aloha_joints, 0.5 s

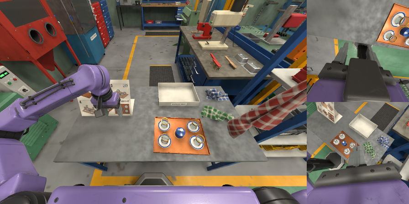R joints 151 91 88 84 57 147 -96, 366 -511 1398, 54 45 -71, 73 -68 12, 2. L joints 86 58 111 124 -31 -134 117, 398 190 1132, 0 0 -100, -1 -100 0, 57. Torso joints 830. Base. Head 0 50. Camera 127 0 1541, 64 0 -77, 0 -100 0
[1.509, 1.005, 1.937, 2.171, -0.545, -2.345, 2.045, 0.61, 2.631, 1.589, 1.535, 1.472, 0.997, 2.564, -1.678, 0.02, 0.830, 0.000, 0.000, 0.000, 0.002, 0.872]

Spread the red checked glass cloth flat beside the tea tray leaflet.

[1.509, 1.005, 1.937, 2.171, -0.545, -2.345, 2.045, 0.61, 2.631, 1.589, 1.535, 1.472, 0.997, 2.564, -1.679, 0.02, 0.830, 0.000, 0.000, 0.000, 0.003, 0.872]
